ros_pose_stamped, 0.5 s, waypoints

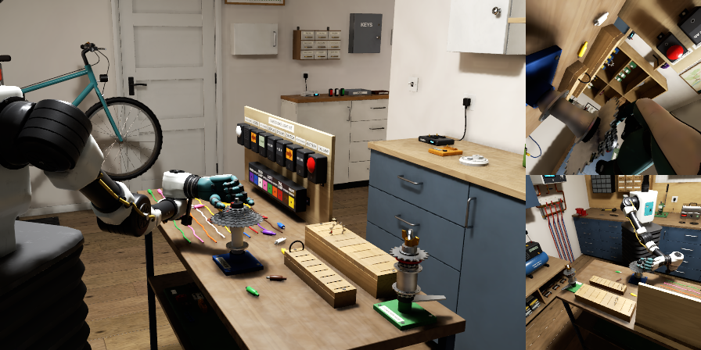R 485 -338 161, -77 -64 1, 64 -77 0, 41, tips 15 8 125, 15 85 126, 6 43 74, -9 40 66, -22 39 59. Base. Camera -752 -785 581, 93 28 -25, 29 -96 1
pose: {position: {x: 0.4850, y: -0.3385, z: 0.1609}, orientation: {x: 0.662, y: 0.240, z: -0.669, w: 0.240}}
gripper: {position: 0.0409}
thumb: {thumb_x: 0.0149, thumb_y: 0.0083, thumb_z: 0.1248}
index: {index_x: 0.0148, index_y: 0.0851, index_z: 0.1259}
middle: {middle_x: 0.0064, middle_y: 0.0433, middle_z: 0.0737}
ring: {ring_x: -0.0094, ring_y: 0.0404, ring_z: 0.0659}
little: {little_x: -0.0217, little_y: 0.0391, little_z: 0.0593}
base: {forward: 0.0000, left: 0.0000, turn_left: 0.000}

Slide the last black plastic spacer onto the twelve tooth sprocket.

pose: {position: {x: 0.5027, y: -0.3281, z: 0.1886}, orientation: {x: 0.666, y: 0.242, z: -0.664, w: 0.238}}
gripper: {position: 0.0390}
thumb: {thumb_x: 0.0149, thumb_y: 0.0103, thumb_z: 0.1248}
index: {index_x: 0.0148, index_y: 0.0833, index_z: 0.1259}
middle: {middle_x: 0.0064, middle_y: 0.0433, middle_z: 0.0738}
ring: {ring_x: -0.0104, ring_y: 0.0405, ring_z: 0.0655}
little: {little_x: -0.0215, little_y: 0.0391, little_z: 0.0594}
base: {forward: -0.0009, left: 0.0004, turn_left: 0.001}
